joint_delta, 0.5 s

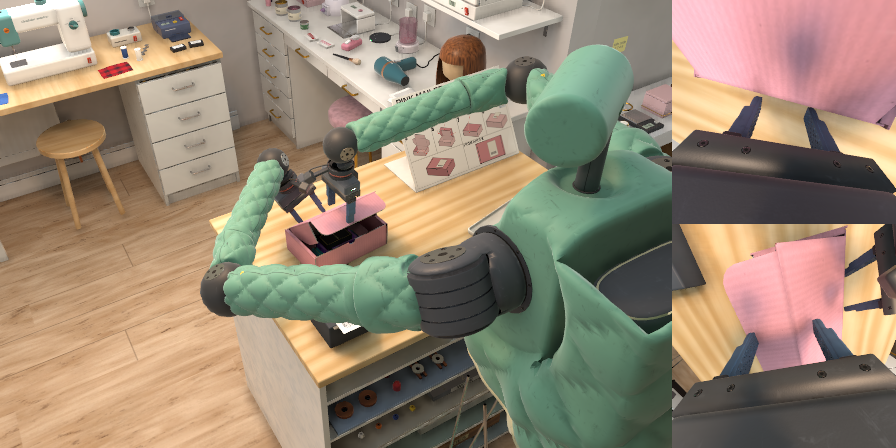R joints 90 17 -98 101 83 -81 -11, 717 120 178, 7 1 -100, 99 10 7, 77. L joints 61 33 -67 77 92 -87 -139, 864 138 62, -24 -40 -89, -9 92 -39, 60. Torso joints 749. Base. Camera -520 751 1251, 70 -35 -63, -48 -88 -4

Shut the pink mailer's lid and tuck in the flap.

R504504443574291549619479 L499499500498499500498500 T501 B500500500
